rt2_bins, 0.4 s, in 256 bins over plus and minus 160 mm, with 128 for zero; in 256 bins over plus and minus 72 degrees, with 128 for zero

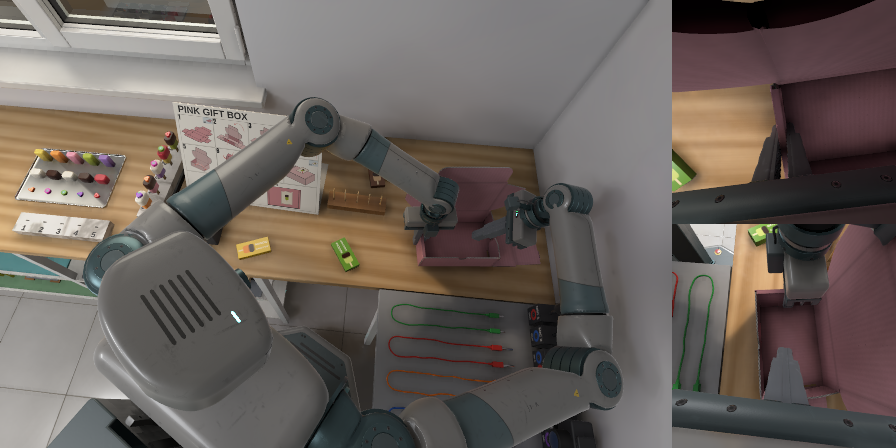R 657 -244 129, -13 38 -92, 93 38 2, 0. L 603 -115 31, -1 0 -100, 57 -82 0, 9. Base. Camera 107 -161 1056, 35 24 -90, 57 -82 0

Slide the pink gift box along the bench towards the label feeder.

0 126 141 128 110 134 97 255 101 165 129 128 128 128 254 128 128 128
